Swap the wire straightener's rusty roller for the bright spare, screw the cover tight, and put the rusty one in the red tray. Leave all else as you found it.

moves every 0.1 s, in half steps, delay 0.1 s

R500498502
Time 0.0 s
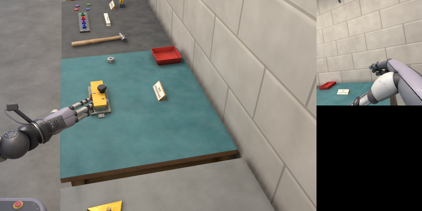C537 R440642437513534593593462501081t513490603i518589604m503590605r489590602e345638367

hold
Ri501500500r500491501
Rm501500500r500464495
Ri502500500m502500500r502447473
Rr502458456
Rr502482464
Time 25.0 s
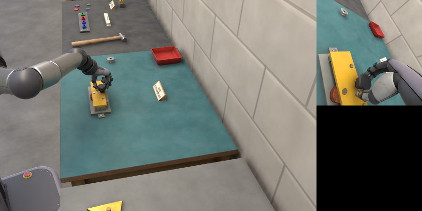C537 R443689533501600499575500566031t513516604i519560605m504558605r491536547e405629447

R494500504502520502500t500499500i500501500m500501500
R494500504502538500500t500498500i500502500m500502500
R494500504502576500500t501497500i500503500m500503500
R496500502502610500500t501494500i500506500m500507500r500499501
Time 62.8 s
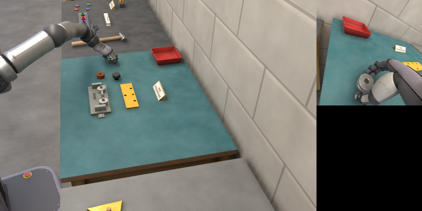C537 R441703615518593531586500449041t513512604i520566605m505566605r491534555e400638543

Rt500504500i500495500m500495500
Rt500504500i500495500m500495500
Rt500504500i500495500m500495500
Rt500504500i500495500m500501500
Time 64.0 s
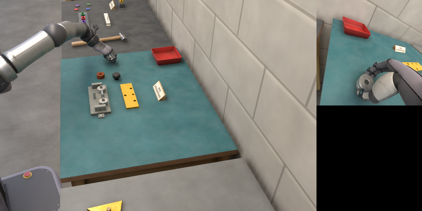C537 R441701615518593531586500449029t512518604i520559605m505560605r491534551e400637543

R497420480500504500500t502515497r500500498
R495408458500510500500t502516496i499492498m500492497r500501498
R492426424500520500500t502518496i499491498m500491497r500501498
R489456398500528500500t502520495i499490498m500490497r500501498
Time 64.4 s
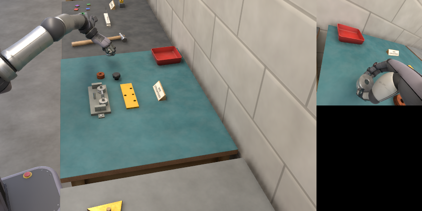C537 R440687609520593530583500444029t513518604i520559605m505560605r491535549e401626537

R485482380500532500500
R485492374500534500500r500501499
R485496372500534500500
R485498372500534500500
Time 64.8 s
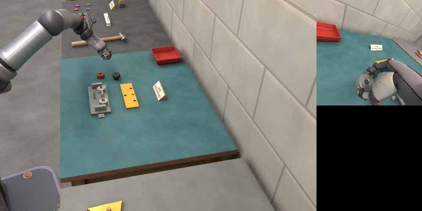C537 R439685588525593526571500430028t513518604i520559605m505560605r491536547e405616524

R485500372498534500500
R487500372498534500500
R487500374498536502500e506468428
R487500374498536502500
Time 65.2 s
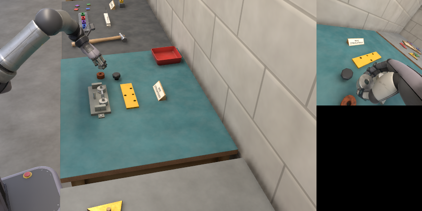C537 R437685566530593520556500417028t513518604i520558605m505560605r491536547e407610511

R485500374498536500500
R485500372498534500500
R485500374500534500500
R487504382500532500500
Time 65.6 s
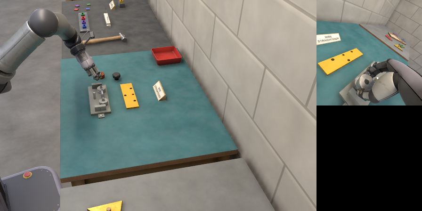C537 R435685544533593514538500407028t513518604i520558605m505560605r491536547e408606497

R490520412500526500500
R493534446
R497530476498508500500
hold
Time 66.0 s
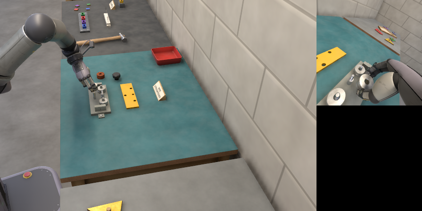C537 R434690531535593510527500404028t513518604i520559605m505560605r491536547e409607490

hold
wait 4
R498498504
hold
hold
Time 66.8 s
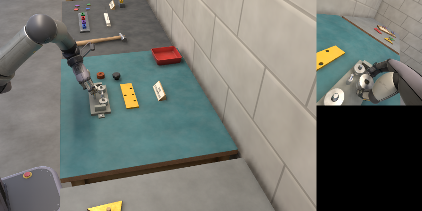C537 R434690531535593509526500403028t513518604i520559605m505560605r491536547e409607491

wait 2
R498500500
R498504498
R500508498
R500510500
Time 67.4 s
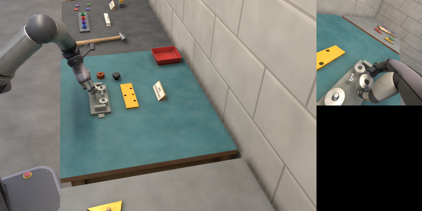C537 R434691531535593509526500403028t513518604i520559605m505560605r491536547e409607491

R500512500
R498512500
R498512500
R498512502
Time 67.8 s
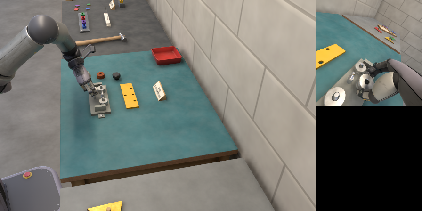C537 R434693531535593509526500403028t513518604i520559605m505560605r491536547e410608492

R498512502
R498514502
R496512500
R496512502
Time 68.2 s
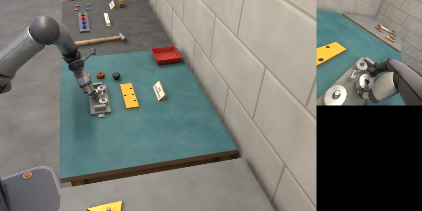C537 R434696531535593509526500403028t513518604i520559605m505560605r491536547e411609493

R496512502
R498514502
R498512500
R498510500
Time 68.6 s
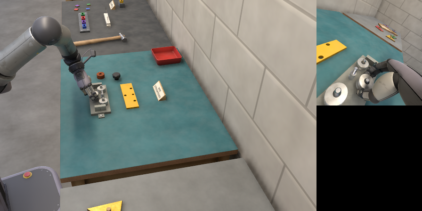C537 R434699531535593509526500403028t513519604i520559605m505560605r491536547e412611494

R496506500
hold
R498500502
hold
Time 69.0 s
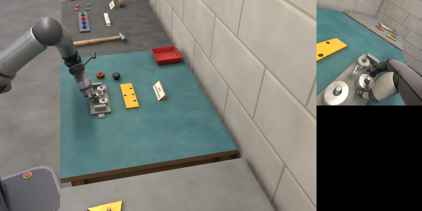C537 R434700531535593509526500403028t513519604i520559605m506560605r491536547e412611495

hold
Rt502514497i499493498m499492497
R498498502t500504499i500498499m500498499
R498494502t500499500i500501500m500501500
R498488502t500498500i500502500m500502500
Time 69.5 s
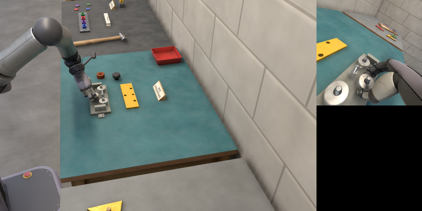C537 R434700531535593509526500403031t513517604i521560605m505561605r491536547e412611495

R498470500t500497500i500503500m500503500
R500452500500498500500t500496500i500505500m500504500
R508434502498488502500t500488500i500513500m500512500r500499504
R520428507494472504500t500486500i499515500m500514500
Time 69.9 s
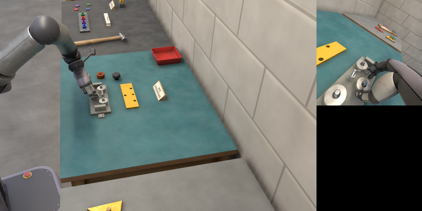C537 R434693531534594510528500404043t513512604i521567606m505567605r491536548e410608491

R538446511488452506500r500499504
R552470515484438508500r500499504
R560490518482428508500i500501500m500501500r500499504
R562496518482424510500r500499503
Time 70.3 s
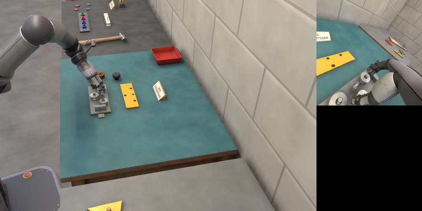C537 R442686533526596512558495418064t513501604i520578605m505578605r492534554e408606485

R562498518482422510500t499500500
R562498518482424510500r500500501
R562498520484424508500
R562498520482424508500
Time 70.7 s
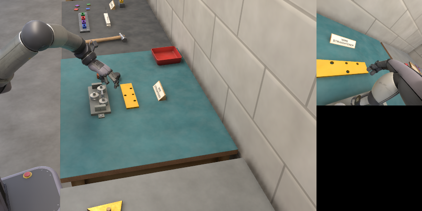C537 R453686536515598511588492453064t512501604i520578605m505577605r492534555e409609478

R562498520482422508500
R562502520482422510500
R560512520482422510500
R558526518484428508500
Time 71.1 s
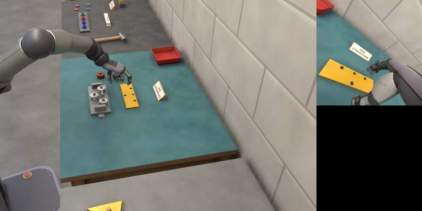C537 R463687539505600505600495498064t512501604i520578605m505577605r492534555e411612474

R542544513488446506500
R524554509494468502500
R508542504
R500522502498494500500
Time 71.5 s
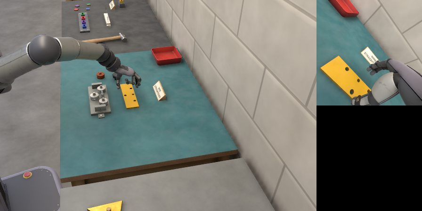C537 R469695541502600501597498523064t512501604i520578605m505577605r492534555e414618475

hold
hold
hold
R500520500
R502538500e514524504
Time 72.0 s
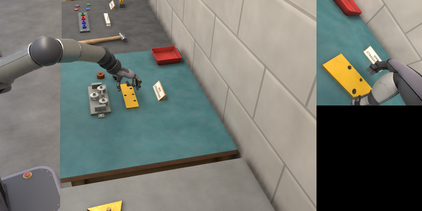C537 R469696541502600500597499524064t512501604i520578605m505577605r492534555e415618475

R502548500500498500500e516528504
R502540502e512522504
R500524502
hold
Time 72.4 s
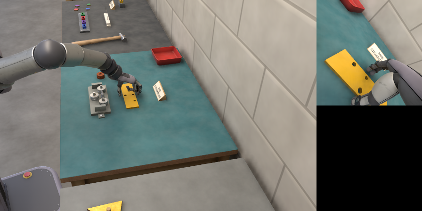C537 R470703541501600500597499525064t512501604i520578605m505577605r492534555e417622476

hold
R498504500
Rt501501500
hold
Rt501506500i500495500m500495500
Rt501507500
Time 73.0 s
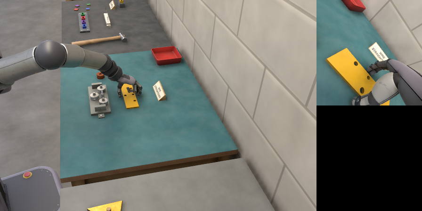C537 R469704541501600500597499525063t512501604i520576605m505577605r492534555e417622476

Ri500496500
Rt501507500i500495500m500495500
Rt500507501m500495501
Rt500507501i500495500
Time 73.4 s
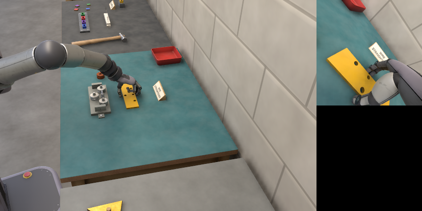C537 R469704541501600500597499525055t512504604i520571605m505572605r492534555e417622476

Ri500501500m500495500
Ri500501500m500495500
Rt500504500i500502500m500495500
Rt501500500i500499500m500499500
Rt501507500i500496500m500497499r500500499
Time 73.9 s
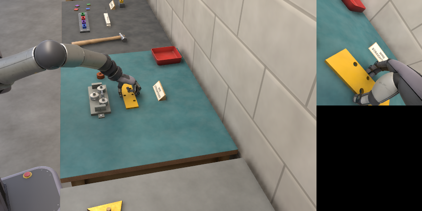C537 R469703541501600500597499525052t512505605i520571605m505568606r492534555e417622476

Rt501515499i499493499m500494498r500500497
Rt501519498i499492499m500492498
hold
R500492500t501520498i500493500m500491499r500500498
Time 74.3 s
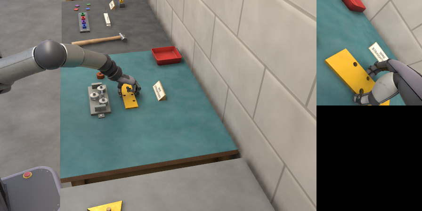C537 R469703541501600500597499525048t512507604i520567605m505567605r492534553e417622476

R502472500r500500498
R498440500i500492499r500500498
R490408500i499491499m499490498r500500498
R468400495
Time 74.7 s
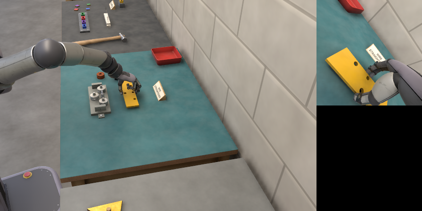C537 R469696541501600500597499525047t512508605i520567605m505567606r492534550e415619474

R440416486r500501498
R413444478500502500500
R395470473
R387488471r500501499
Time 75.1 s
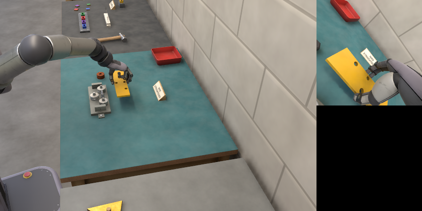C537 R457685537502600500597498524047t512508605i520567605m505567606r492535548e407613466

R385496473e467496447
R403508477
R430522484
R460526491
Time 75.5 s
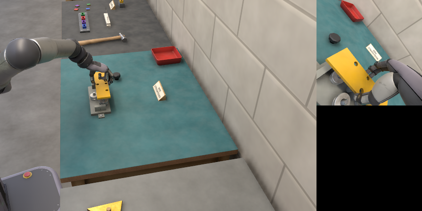C537 R440686533502600501597498524047t512508605i520567605m505567606r491536548e403612459

R482518498
hold
hold
hold
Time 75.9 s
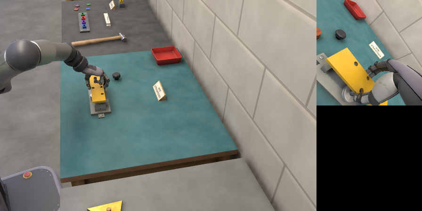C537 R438688532501600500597498524047t512508605i520567605m505567606r491536548e403613458

hold
R500500502496500498500
R500502502492500496500
R500506504
R498510504
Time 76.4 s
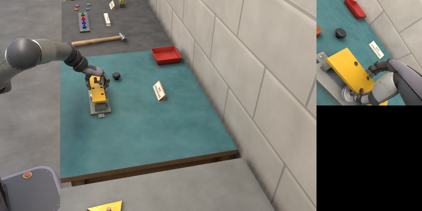C537 R438689533503600497597498524047t512508605i520567605m505567606r491536548e404612461

R498512502
R498512500
R498512500
R498512502
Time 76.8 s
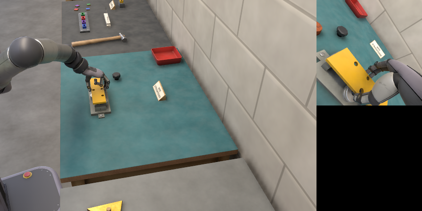C537 R438691533503600497597498524047t512508605i520567605m505567606r491536548e405612462

R498512502
R498512502
R498512500
R498512500
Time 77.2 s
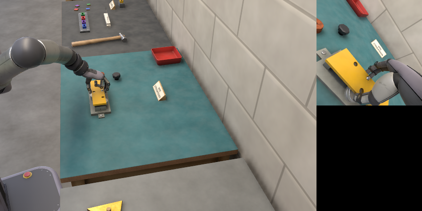C537 R438694533503600497597498524047t512508605i520567605m505567606r491536548e406613463

hold
hold
Rt500519498r500501499
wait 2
Rt500509500i500496500m500495499
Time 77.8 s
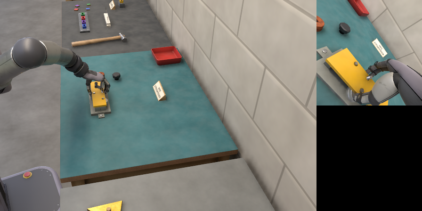C537 R438695532503600497597498524048t512507605i520568606m505568606r491536547e407613463

Rt501500500i500499500m500499500r500499501
R498494502t500499500i500501500m500501500
R498488502
R498468502t500501500i500499500m500499500
R502450508t501504500i500498500m500497499r500498508
R513450538500498500500t501510500i500496500m500496499r500498506
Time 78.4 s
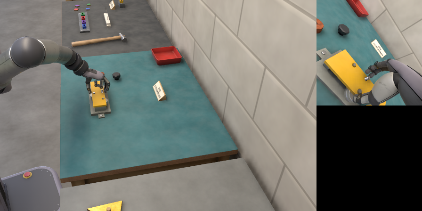C537 R438691533503600497597498524048t512507605i520568606m505568606r492535550e405612462

R526464577500496502500t500502500i500501500m500502500r500499505
R535482607502494502500r500500502
R539494619502494504500
R541498621504494502500r500500501
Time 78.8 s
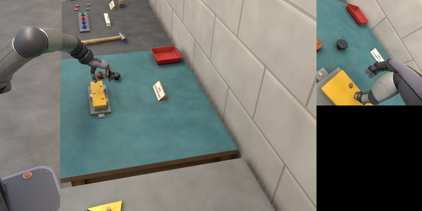C537 R444686548502600497596499526046t513510605i520569606m505569606r492534555e408608476

R541500621504494502500
R539506619504494502500
R535514611
R526530581502496500500
